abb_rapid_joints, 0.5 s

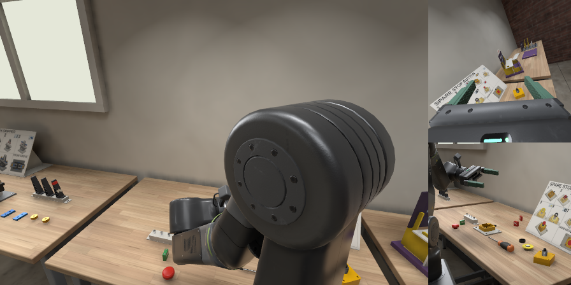R joints -62 12 122 -70 104 -23, 363 86 308, 61 -79 -7, -76 -56 -34, 110. Torso joints 416. Base. Camera -86 41 639, 85 40 -34, 43 -90 0
MoveAbsJ [-61.6,12.3,121.8,-70.2,103.9,-22.6], vmax, fine, tool0;
g_MoveTo 110.0;
Set_torso [415.7];
Set_base [0.0,0.0,0.0];

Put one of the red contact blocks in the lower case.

MoveAbsJ [-57.1,17.0,110.3,-62.9,90.0,-21.7], vmax, fine, tool0;
g_MoveTo 93.0;
Set_base [0.1,0.1,0.0];
